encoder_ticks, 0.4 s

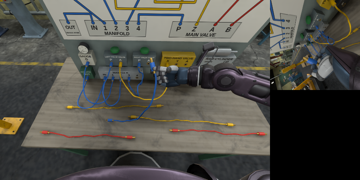R joints 73 72 -81 135 106 -21 122, 394 -45 1160, 0 98 20, 50 17 -85, 3, tips 14 28 90, 16 50 91, 5 38 53, -9 37 47, -19 36 43. Torso joints 735. Base. Head 2 56. Camera 121 -1 1444, 56 2 -83, 3 -100 0
2877,2869,1127,3579,3253,1807,3439,3,14,28,90,16,50,91,5,38,53,-9,37,47,-19,36,43,735,0,0,2048,2066,2686

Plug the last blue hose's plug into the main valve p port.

2728,2965,1153,3490,3483,1781,3200,0,17,46,79,19,33,80,5,38,52,-9,37,47,-18,35,42,735,0,0,2048,2066,2685
